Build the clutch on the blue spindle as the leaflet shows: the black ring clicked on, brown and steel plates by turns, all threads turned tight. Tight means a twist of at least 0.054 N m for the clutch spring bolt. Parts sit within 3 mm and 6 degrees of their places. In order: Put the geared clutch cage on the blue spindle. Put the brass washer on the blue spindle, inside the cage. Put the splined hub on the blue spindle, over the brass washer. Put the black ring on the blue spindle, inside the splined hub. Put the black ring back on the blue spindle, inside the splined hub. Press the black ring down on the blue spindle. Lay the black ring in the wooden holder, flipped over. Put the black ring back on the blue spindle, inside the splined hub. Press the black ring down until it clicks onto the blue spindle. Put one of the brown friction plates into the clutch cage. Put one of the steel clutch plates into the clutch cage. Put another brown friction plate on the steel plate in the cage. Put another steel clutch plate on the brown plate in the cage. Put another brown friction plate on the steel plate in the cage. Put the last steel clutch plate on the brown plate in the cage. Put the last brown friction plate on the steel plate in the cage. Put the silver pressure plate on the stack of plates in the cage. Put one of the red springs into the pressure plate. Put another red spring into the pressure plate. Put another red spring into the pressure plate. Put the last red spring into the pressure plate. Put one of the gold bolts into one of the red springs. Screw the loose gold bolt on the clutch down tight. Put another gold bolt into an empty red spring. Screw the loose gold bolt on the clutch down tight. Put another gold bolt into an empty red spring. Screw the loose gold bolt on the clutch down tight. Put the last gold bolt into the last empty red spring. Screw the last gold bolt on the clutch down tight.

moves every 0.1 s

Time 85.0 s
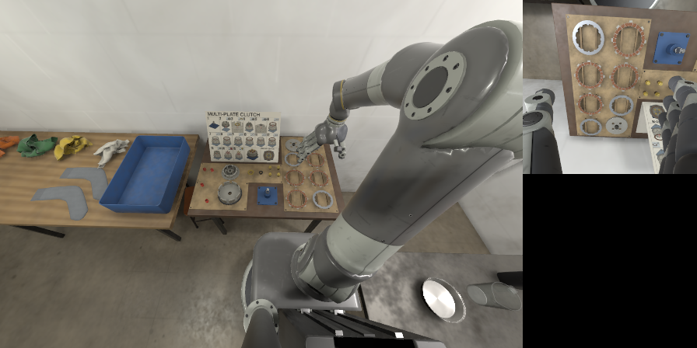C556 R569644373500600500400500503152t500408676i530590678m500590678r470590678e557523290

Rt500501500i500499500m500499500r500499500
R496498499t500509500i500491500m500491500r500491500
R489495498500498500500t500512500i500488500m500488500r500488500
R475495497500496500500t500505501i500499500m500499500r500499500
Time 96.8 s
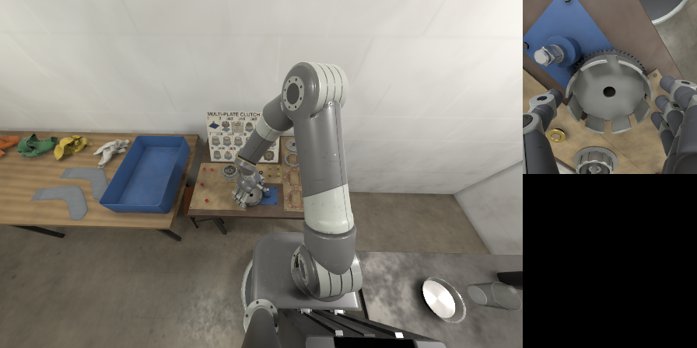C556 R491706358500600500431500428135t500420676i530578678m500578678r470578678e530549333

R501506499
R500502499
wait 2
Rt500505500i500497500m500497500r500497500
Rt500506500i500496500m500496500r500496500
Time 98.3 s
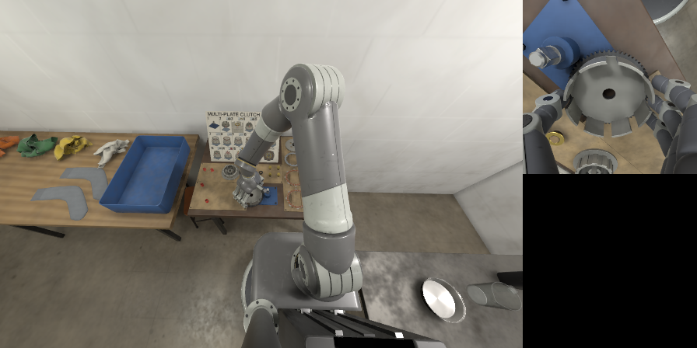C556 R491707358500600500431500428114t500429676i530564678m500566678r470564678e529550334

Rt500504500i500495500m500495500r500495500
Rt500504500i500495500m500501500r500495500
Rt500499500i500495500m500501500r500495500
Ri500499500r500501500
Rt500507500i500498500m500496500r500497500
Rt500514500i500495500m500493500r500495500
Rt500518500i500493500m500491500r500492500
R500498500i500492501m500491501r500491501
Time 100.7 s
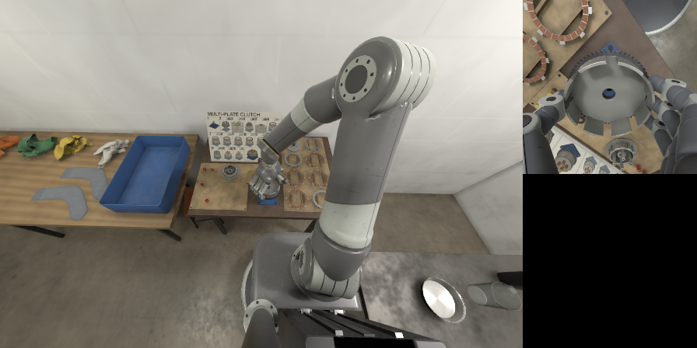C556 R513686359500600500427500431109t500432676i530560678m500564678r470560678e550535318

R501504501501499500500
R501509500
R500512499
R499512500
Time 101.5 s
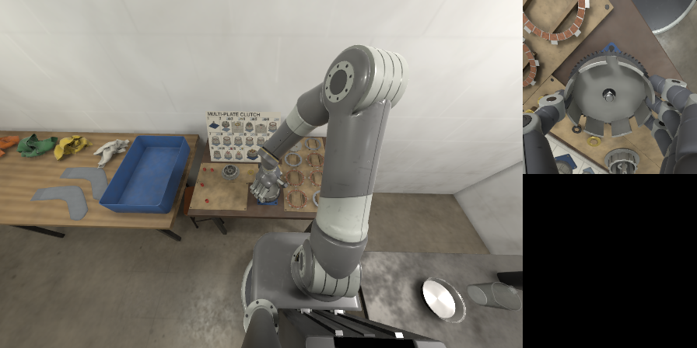C556 R513696359500600500428500431109t500432676i530560678m500564678r470560678e547540325

R501505500
R501504500
R501502500
R501500500
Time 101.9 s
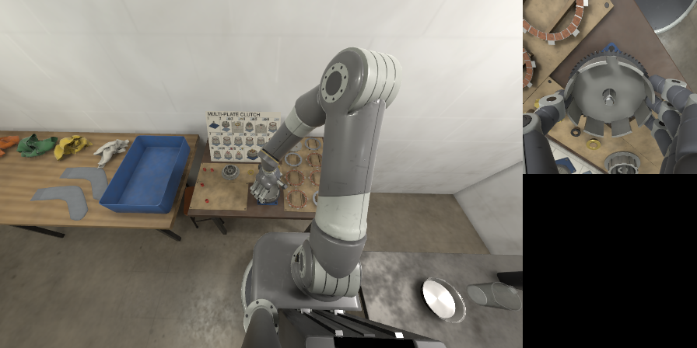C556 R513698359499600500428500431109t500432676i530560678m500564678r470560678e546541326

R501499500
hold
hold
R500500500t500513501i500493500m500493501r500493500
Rt500504500i500498500m500498500r500498500
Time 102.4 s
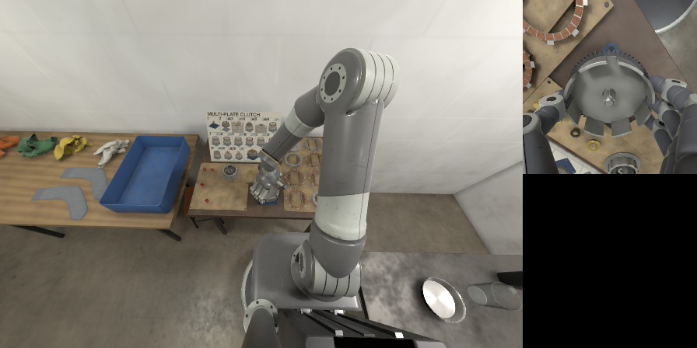C556 R513699359499600500428500431109t500432676i530560678m500564678r470560678e546542327

Rt500499500i500501500m500501500r500501500
Rt500498500i500502500m500502500r500502500
R501498500t500497500i500503500m500503500r500503500
Rt500496500i500504500m500504500r500504500
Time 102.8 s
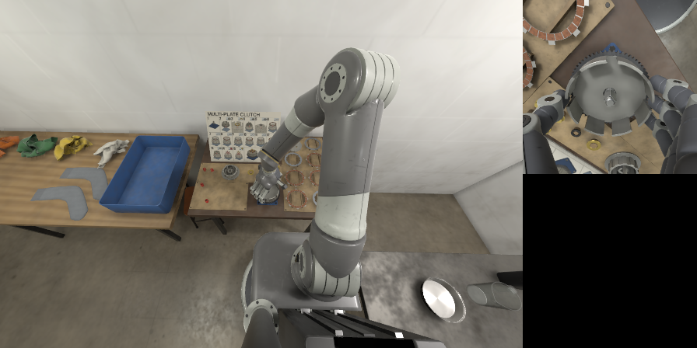C556 R513698360500600501428500431115t500429676i530563678m500567678r470563678e546542327

Rt500490500i500513500m500512500r500514500
Rt500493500i500511500m500509500r500511500
Rm500504500
hold
hold
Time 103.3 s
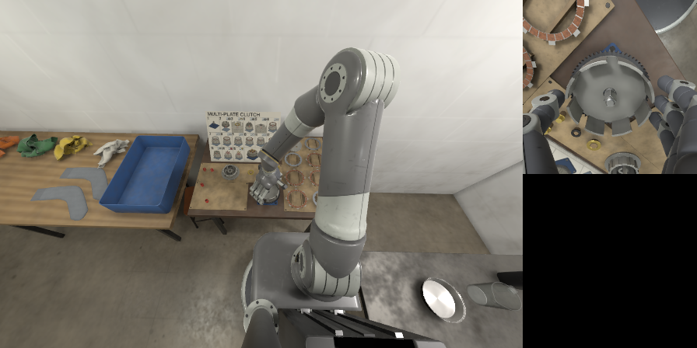C556 R513698359500600501428500431130t500423676i530574678m500575678r470575678e546541327

Rt500500501
R500499500t500500501
R500495500t500501500
R500490500
R500483500
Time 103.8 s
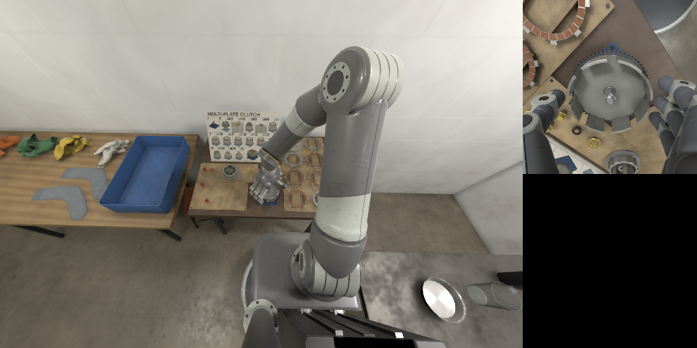C556 R513696359500600501428500431129t500423676i530574678m500575678r470575678e547540325

R500479500
R500482500
R500488500499500500500
R500494500
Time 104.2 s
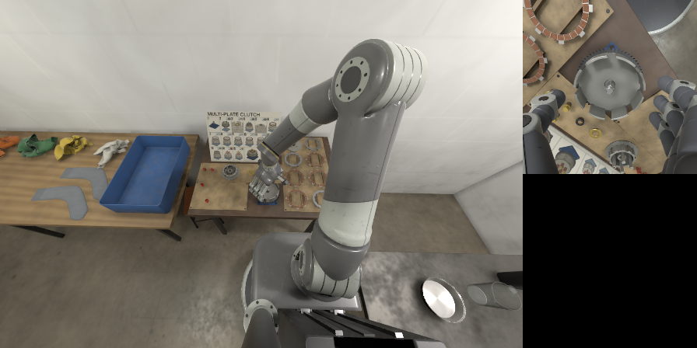C556 R513688360500600500428500431129t500423676i530574678m500575678r470575678e549536320

hold
hold
R500500500t500499500i500501500r500501500
Rt500497501i500509499m500502501r500509499
Rt500492501i500520496m500507501r500520496
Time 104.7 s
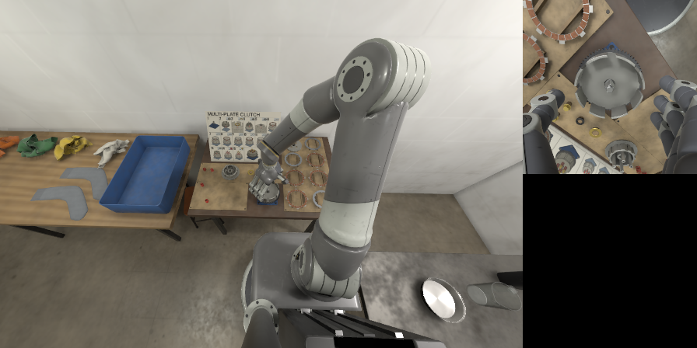C556 R513688360500600500428500431132t500421676i530580678m500577678r470580678e549536319

Rt500489501i500536487m500512501r500536487
Rt500489500i500535485m500512500r500535485
Rt500492499i500526486r500526486
Rt500495499m500503499
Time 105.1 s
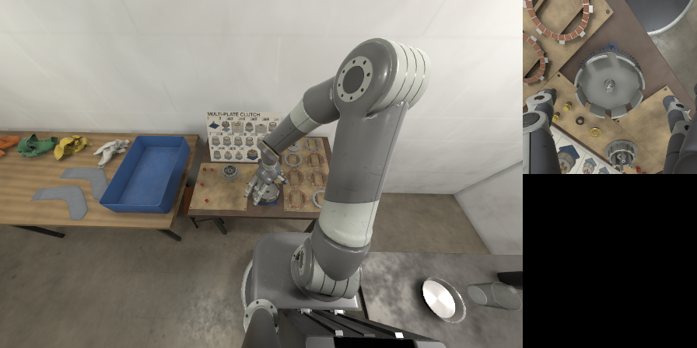C556 R513688360500600500428500431152t500409676i530618662m500590678r470618662e549536319

Ri500508493r500508493
hold
Rt500505500m500496500
R500497500t500512500m500488500
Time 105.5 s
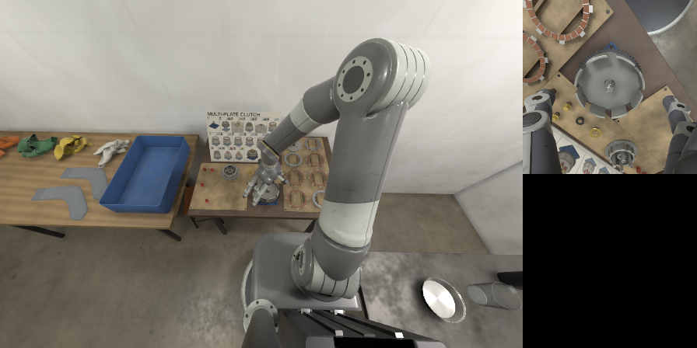C556 R513688359500600500428500431152t500410676i530624657m500588678r470624657e549536319

R499495501t500512500m500488500
R498496503500499500500t500510500m500489500
R498498504t500508500m500489500
R497500505t500507500m500489500
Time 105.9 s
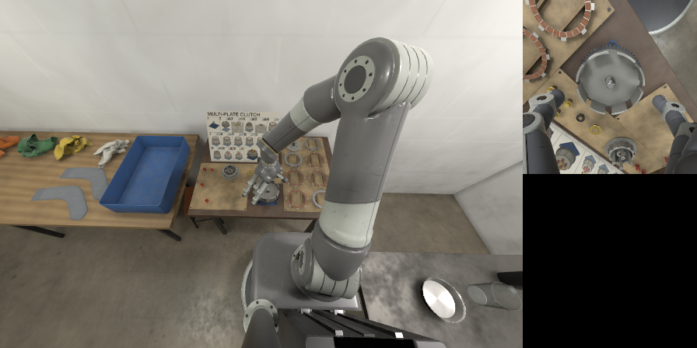C556 R512686361500600500429500430125t500423677i530624657m500572678r470624657e550536319

R496500506500499500500t500506500m500489500
R495500507500498500500t500506499m500489500
R494500508500498500500t500507499m500489500
R494500510500498500500t500508500m500489500
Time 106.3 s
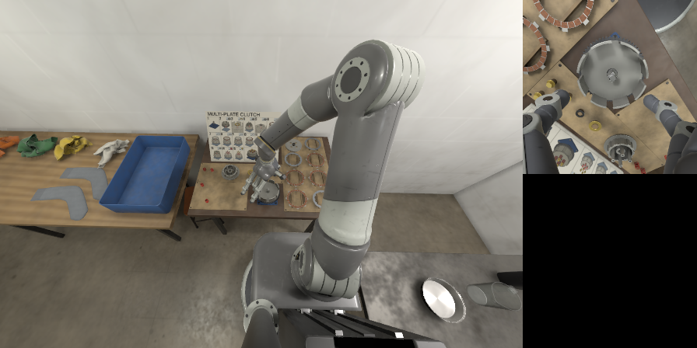C556 R510686364500600500430500428104t500431676i530624657m500558678r470624657e549537321

R493500511500498500500t500509500m500488500
R492500512500498500500t500509500m500488498
R491500513500497500500t500509499m500488492
R490499515500497500500t500509499m500488486
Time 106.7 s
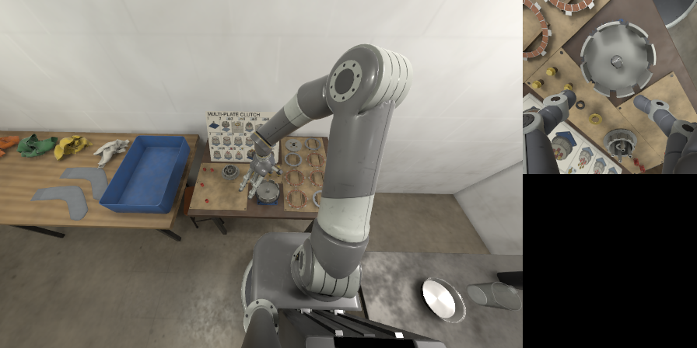C556 R506686370500600499433500426079t500440676i530624657m500542673r470624657e549540324

R490500516500497500500t500509500m500489485
R489500517501497500500t500509500m500496492
R489500517501497500500t500512494m500497495
R488500517500496500500t500512490
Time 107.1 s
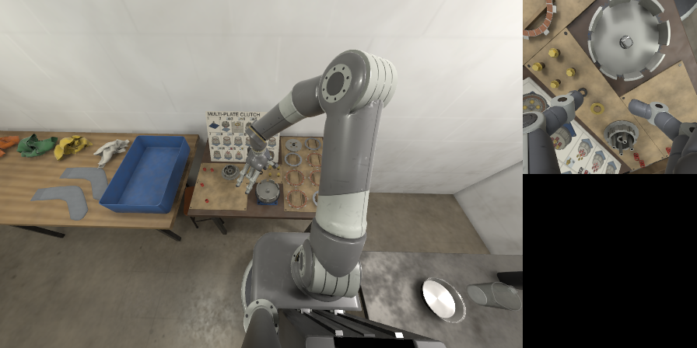C556 R501686378500600500437500422059t500452673i530624657m500534661r470624657e547543329

R488500517500496500500t500512486
R489500518500497500500t500510491m500498499
R489500517500497500500t500506500i500498502m500494498r500498503
R489500516501497500500t500499499i500501500m500501500r500500501
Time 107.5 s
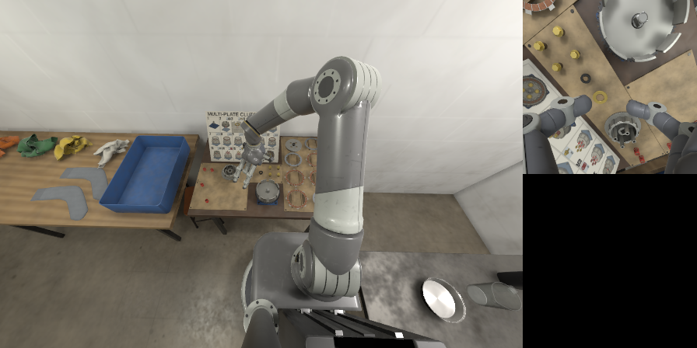C556 R496686385500600499441500419043t500464664i530624657m500530659r470624657e545548334

R490500515501497500500t500500495i500501500m500502500
R492499513500497500500t500501496m500501501
R492500512500497501500t500501501i500497503m500494498r500498502
R493500511t500498502i500499500m500501500r500501499
